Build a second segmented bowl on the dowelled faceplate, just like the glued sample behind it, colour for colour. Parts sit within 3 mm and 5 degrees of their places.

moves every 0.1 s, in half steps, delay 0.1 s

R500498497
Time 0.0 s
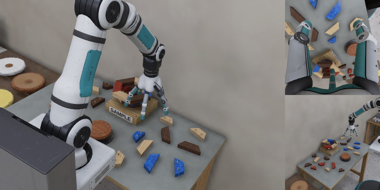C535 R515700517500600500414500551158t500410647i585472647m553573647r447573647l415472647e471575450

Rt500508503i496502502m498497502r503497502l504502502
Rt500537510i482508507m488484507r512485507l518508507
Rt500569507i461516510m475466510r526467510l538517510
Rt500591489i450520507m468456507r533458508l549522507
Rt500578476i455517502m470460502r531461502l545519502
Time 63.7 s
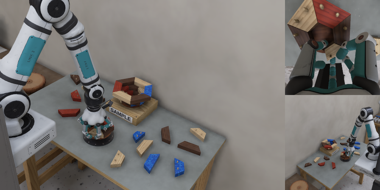C535 R458746516500600505491505401039t500466650i526492608m513520648r486520648l475491608e428589489

Rt500497499m502502500
Rt500497499r498502500
Rt500497499m502502500
Rt500497499r498502500
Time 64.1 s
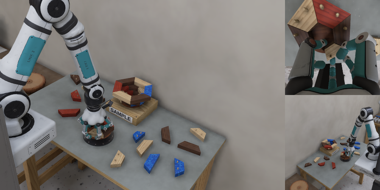C535 R458746516500600505491505401045t500462649i526492608m516522648r484522648l475491608e428589489

Rt500497499m502502500
Rt500499499r498502500
R500498497t500500499m504505499r496505499
R500490497m504505499r496505499
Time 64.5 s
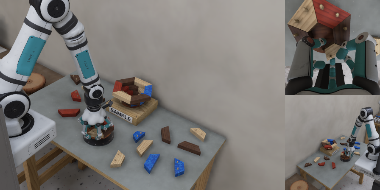C535 R458746516500600505491505401051t500459647i526492608m518524648r482524648l475491608e428589489

R499480498497500500500m504505499
R499468498r498503500
R504458499496498501500
R521458501496488501500
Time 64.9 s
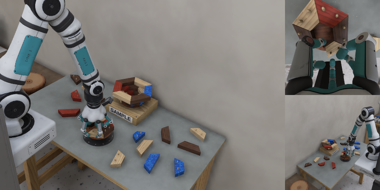C535 R458741516500600504491504400059t500459647i526492608m521529647r479529647l475491608e425587487

R543466507496476501500
R565480513497464500500
R583490520497454500500
R594500524497446500500
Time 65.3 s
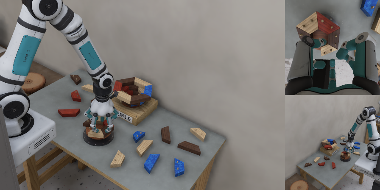C535 R469735519500600501512501401060t500460647i526492608m522530647r478530647l475491608e424586485

R598508526500442500500
R599516528500442500500
R599522528500442500500
R592526525500444497500
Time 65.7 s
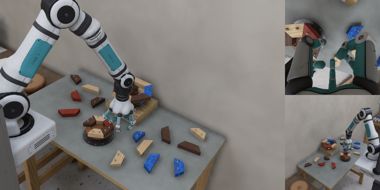C535 R490738524499600500552500414060t500460647i526492608m522530647r478530647l475491608e436593490

R583526522502448499500
R567522519502456499500
R551518514502468499500
R528510507500482497500
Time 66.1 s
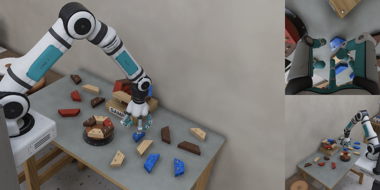C535 R506743529499600500578501438060t500460647i526492608m522530647r478530647l475491608e447604494

hold
R498498501
hold
Rt500504500
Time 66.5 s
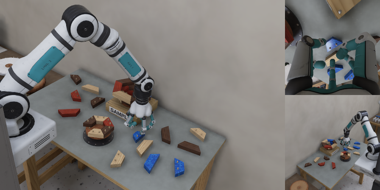C535 R509744530500600500581500442060t500460647i526492608m522530647r478530647l475491608e449606495

hold
hold
hold
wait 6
R499512498
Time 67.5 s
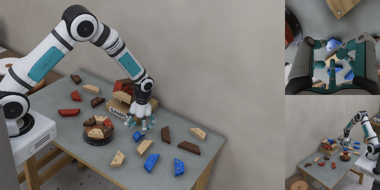C535 R509744530500600500581500442057t500463647i526492608m522530647r478530647l475491608e449606495

R499528498
R497540500
R496542498
R498540497
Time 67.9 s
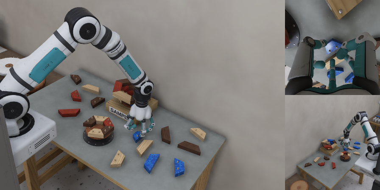C535 R509749530500600500581500441057t500463647i526492608m522530647r478530647l475491608e452609496

R499534498
R499518498
hold
R499498498
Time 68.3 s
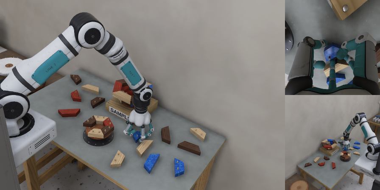C535 R509757530500600500581500442057t500463647i526492608m522530647r478530647l475491608e455613498

hold
Rt500503501m498498501r501498501
hold
Rt500503501
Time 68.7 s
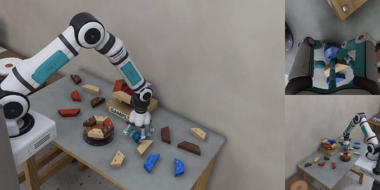C535 R509757530500600500581500441055t500465647i526492608m521529648r479529647l475491608e455613498

Rt500504501m499498501r502498501
Rm499498501
Rt500504501r502498501
Rt500504501m498498500
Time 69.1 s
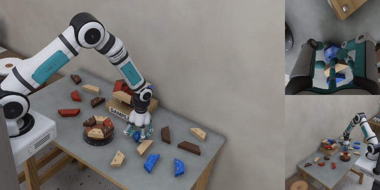C535 R509757530500600500581500442049t500469648i526492608m520527649r480527649l475491608e455613498

Rm498498500r501498500
Rt500504500r501498500
Rt500504500m499498500r501498500
Rm499498500r501498500
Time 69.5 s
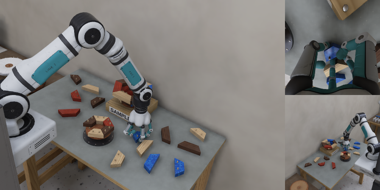C535 R509757530500600500581500442043t500473649i526492608m518525649r482525649l475491608e455613498

Rt500504500m499498500r502498500
Rt500504500
Rt500504500m499498500
R499490498t500504500r501498500
R499482498t500504500
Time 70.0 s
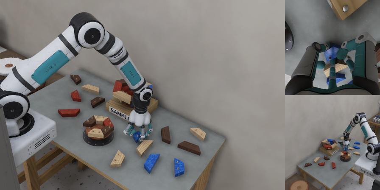C535 R508756530500600500581500442041t500476651i526492608m518525649r483525650l475491608e455613498

R499470498
R497462500500498500500t500504500r501497500
R492458499500484500500
R485460497500464500500
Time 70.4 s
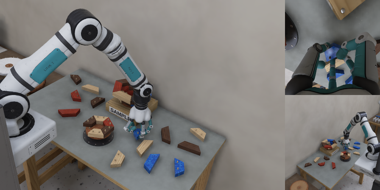C535 R508750530500600500582500443041t500476652i526492608m518525650r482525650l475491608e452610497

R476462495500446500500
R468464494500432500500
R462466494500420500500
R460470493500412500500
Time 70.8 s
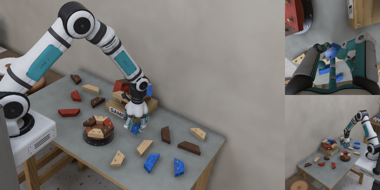C535 R503742529500600500598500482041t500476652i526492608m518525650r482525651l475491608e447603494

R455472494498404501500
R450472493498398501500
R446474491500396500500
R444478490501396502500
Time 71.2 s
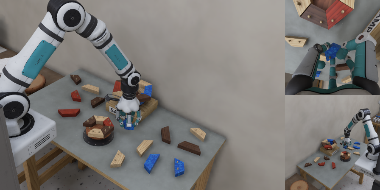C535 R493737528500600500586500552041t500476652i526492608m518525650r482525651l475491608e439597492

R441480492500396503500
R441480492498396501500
R440482491500396500500
R438486492500396500500
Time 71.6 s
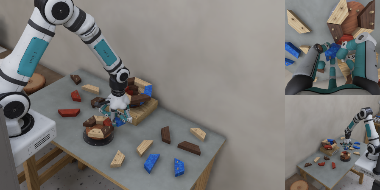C535 R481733527500600500526500597041t500476652i526492608m518525650r482525651l475491608e431591489

R440488491500396500500
R440488491500396500500
R443490491501396502500
R444494492500396503500
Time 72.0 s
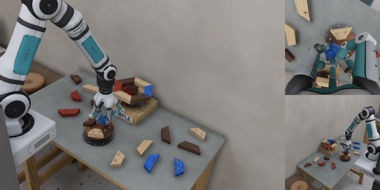C535 R468730525501600500452500587041t500476652i526492608m518525650r482525651l475491608e423586486

R447498493498396501500
R450500493500398500500
R454502492501402502500
R458506492501406502500
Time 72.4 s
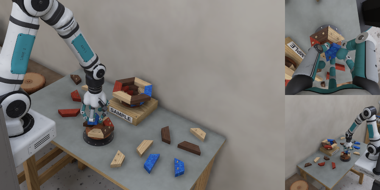C535 R457730524500600500405500530041t500476652i526492608m518525650r482525651l475491608e416584484

R465510494500414500500
R472512496500426500500
R478516497501440502500
R486522498501454502500
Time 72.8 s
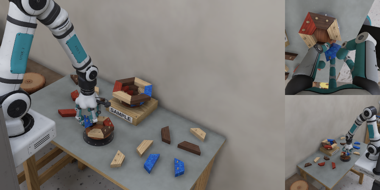C535 R450733523500600500404500471041t500476652i526492608m518525650r482525651l475491608e414583484

R494528499500474500500
R503530500
R506526501
R504518499
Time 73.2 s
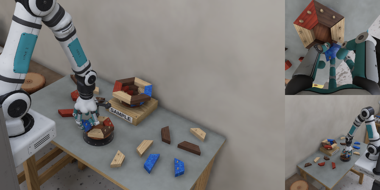C535 R449739524500600499410499456041t500476652i526492608m518525650r482525651l475491608e417585489

R502508499
R502502499502500499500
hold
hold
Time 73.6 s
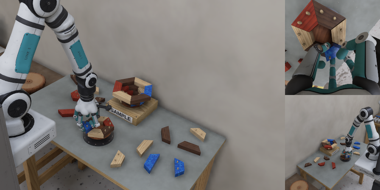C535 R449741524500600500410500456041t500476652i526492608m518525650r482525651l475491608e420587491

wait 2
R506500501
R511500502
R508502501
R504504499
